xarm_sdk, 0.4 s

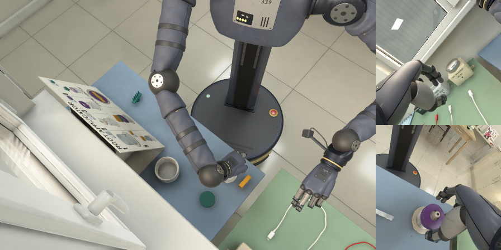R 476 46 71, 0 0 -100, -86 51 0, 76, tips 15 1 124, 24 92 125, 7 92 125, -10 40 66, -21 39 59. L 548 280 173, 53 -5 -85, -76 41 -50, 26, tips 14 -26 124, 23 -67 125, 6 -67 125, -10 -40 66, -21 -39 60. Base. Camera 809 60 1144, -38 -17 -91, -31 95 -5
right.set_servo_cartesian([475.7, 46.0, 71.3, 179.9, 0.0, -120.9])
right.set_gripper_position(673)
right.move_thumb(14.8, 0.9, 124.4)
right.move_index(23.7, 91.7, 125.5)
right.move_middle(6.6, 92.0, 125.3)
right.move_ring(-9.8, 40.3, 66.1)
right.move_little(-21.4, 39.2, 59.3)
left.set_servo_cartesian([548.1, 279.8, 172.7, -149.3, 10.6, -112.2])
left.set_gripper_position(228)
left.move_thumb(14.4, -26.2, 123.9)
left.move_index(23.4, -66.8, 125.3)
left.move_middle(6.3, -67.1, 125.2)
left.move_ring(-10.0, -40.4, 66.1)
left.move_little(-21.5, -38.6, 59.7)
base.move(0.0, 0.0, 0.0)

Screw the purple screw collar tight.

right.set_servo_cartesian([475.9, 46.1, 62.1, 180.0, 0.0, -121.0])
right.set_gripper_position(579)
right.move_thumb(14.8, 5.8, 124.4)
right.move_index(23.7, 86.7, 125.5)
right.move_middle(6.6, 87.0, 125.3)
right.move_ring(-9.8, 40.6, 65.5)
right.move_little(-20.7, 39.3, 58.5)
left.set_servo_cartesian([548.2, 279.8, 172.8, -149.3, 10.6, -112.2])
left.set_gripper_position(229)
left.move_thumb(14.5, -26.0, 124.0)
left.move_index(23.4, -66.9, 125.3)
left.move_ring(-10.1, -40.3, 65.4)
left.move_little(-21.3, -38.6, 59.7)
